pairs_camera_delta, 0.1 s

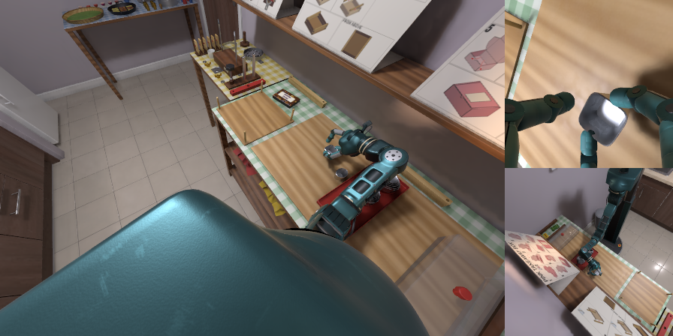R 332 -91 711, -24 -2 97, 35 93 11, 44, tips 0 -25 150, 29 16 152, -28 16 152. Base. Head 49 59. Camera 651, 0 -52 -85

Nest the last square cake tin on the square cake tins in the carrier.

position x=+2 y=+38 z=-34 rotation rx=-0.2 ry=-0.5 rz=-0.1 grip=+2 thumb thumb_x=+0 thumb_y=-6 thumb_z=+2 index index_x=-1 index_y=-1 index_z=+1 middle middle_x=+1 middle_y=-1 middle_z=+1 | base forward=+0 left=+0 turn_left=+0.0 | head pan=-0.1 tilt=+0.0
